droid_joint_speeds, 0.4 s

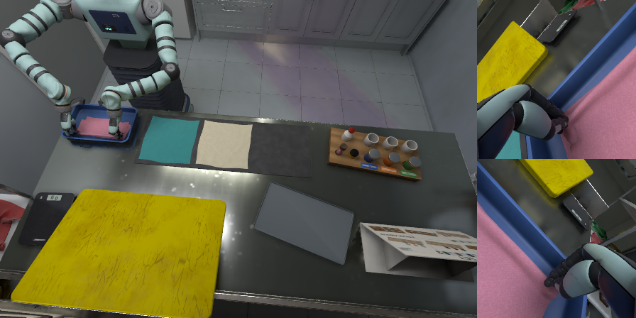R joints 94 45 -97 85 -140 60 -117, 627 -123 26, 0 0 -100, 100 0 0, 0, tips 10 44 99, 17 35 102, 3 50 104. L joints 68 33 -54 82 61 -88 83, 627 91 25, 0 -1 -100, -100 0 0, 0, tips 15 -38 102, 18 -42 105, 4 -35 104. Torso joints 228. Base. Camera 1201 715 1055, -44 -3 -90, -9 100 1

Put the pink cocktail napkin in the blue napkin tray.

[0.00, 0.00, 0.00, 0.00, 0.00, 0.00, 0.00, 0.70, -0.010, -0.105, 0.040, 0.006, 0.091, 0.027, -0.002, 0.041, 0.013, 0.00, 0.00, 0.00, 0.00, 0.00, 0.00, 0.00, 0.70, -0.010, 0.108, 0.043, 0.010, -0.102, 0.035, -0.003, -0.080, 0.016, 0.000, 0.000, 0.000, 0.000]
